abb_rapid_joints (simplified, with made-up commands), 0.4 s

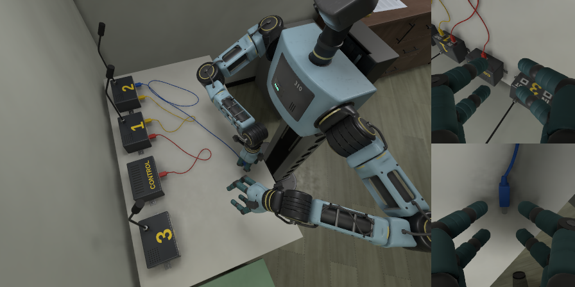R joints 64 2 -92 106 65 -89 -102, 260 104 53, -5 7 -100, -90 -44 1, 32, tips 19 -24 131, 19 24 131, -19 23 131, -19 -24 131. L joints 121 103 -123 139 95 -53 -49, 395 234 200, 41 -53 -75, 1 82 -58, 31, tips 18 24 131, 19 -24 131, -19 -23 131, -19 24 131. Torso joints 699. Base. Camera 548 380 903, -20 -43 -88, -93 36 3
T_ROB_R: MoveAbsJ [63.7,1.9,-92.5,105.9,65.3,-89.1,-102.5], v10, fine, tool0;
T_ROB_R: g_MoveTo 31.5;
T_ROB_R: Set_thumb [18.8,-24.0,131.2];
T_ROB_R: Set_index [18.6,23.7,131.0];
T_ROB_R: Set_middle [-18.6,23.5,131.2];
T_ROB_R: Set_ring [-18.6,-23.6,131.1];
T_ROB_L: MoveAbsJ [120.7,103.3,-123.4,138.7,95.4,-52.7,-49.4], v10, fine, tool0;
T_ROB_L: g_MoveTo 30.9;
T_ROB_L: Set_thumb [18.1,23.5,131.0];
T_ROB_L: Set_index [18.6,-23.6,130.9];
T_ROB_L: Set_middle [-18.6,-23.2,131.0];
T_ROB_L: Set_ring [-18.6,23.6,130.7];
Set_torso [699.3];
Set_base [0.0,0.0,0.0];

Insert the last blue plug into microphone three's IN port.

T_ROB_R: MoveAbsJ [63.2,1.4,-93.1,105.1,64.6,-88.3,-103.0], v20, fine, tool0;
T_ROB_R: g_MoveTo 31.7;
T_ROB_R: Set_thumb [18.8,-24.2,130.8];
T_ROB_R: Set_index [18.6,23.7,130.6];
T_ROB_R: Set_middle [-18.6,23.4,131.3];
T_ROB_R: Set_ring [-18.6,-23.2,131.2];
T_ROB_L: MoveAbsJ [120.7,103.4,-123.4,138.6,95.5,-52.7,-49.5], v10, fine, tool0;
T_ROB_L: g_MoveTo 30.6;
T_ROB_L: Set_thumb [18.1,23.6,130.7];
T_ROB_L: Set_index [18.6,-23.2,130.9];
T_ROB_L: Set_middle [-18.6,-22.8,131.0];
T_ROB_L: Set_ring [-18.6,23.1,130.6];
Set_base [0.1,0.0,0.0];
